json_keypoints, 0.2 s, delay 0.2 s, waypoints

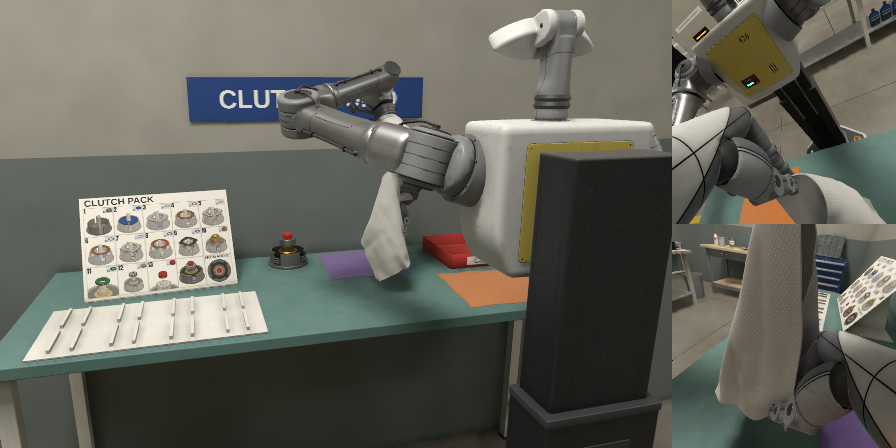R 569 111 139, -47 0 -88, -6 100 4, 0, tips 17 39 136, 25 53 135, 8 55 137, -11 46 60. L 534 139 359, -1 0 -100, 94 35 -1, 0, tips 17 -43 135, 18 -55 135, 7 -49 68, -11 -46 60. Base. Camera -825 635 564, 94 -23 -25, -24 -97 0
{"right": {"points": [625.9, 111.0, 245.1, 570.0, 101.2, 138.9, 568.8, 121.2, 139.6], "thumb": [16.6, 39.2, 135.5], "index": [25.4, 52.7, 135.3], "middle": [8.2, 55.4, 136.8], "ring": [-10.9, 46.3, 60.3]}, "left": {"points": [534.4, 138.5, 478.5, 543.0, 142.1, 358.5, 524.2, 135.1, 358.6], "thumb": [17.2, -43.2, 135.3], "index": [18.0, -54.7, 135.4], "middle": [6.8, -48.8, 67.6], "ring": [-10.8, -46.3, 59.8]}, "base": [0.0, 0.0, 0.000]}

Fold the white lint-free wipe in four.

{"right": {"points": [624.9, 110.6, 245.4, 569.4, 100.7, 139.0, 568.3, 120.7, 139.6], "thumb": [18.6, 55.3, 130.5], "index": [24.2, 46.3, 132.7], "middle": [6.5, 46.6, 132.2], "ring": [-10.9, 45.4, 61.0]}, "left": {"points": [534.7, 138.9, 478.5, 543.7, 142.6, 358.4, 524.2, 135.4, 358.6], "thumb": [19.3, -58.8, 130.2], "index": [20.7, -42.6, 130.5], "middle": [6.8, -48.4, 67.9], "ring": [-10.8, -45.5, 61.2]}, "base": [-0.4, -0.8, 0.000]}
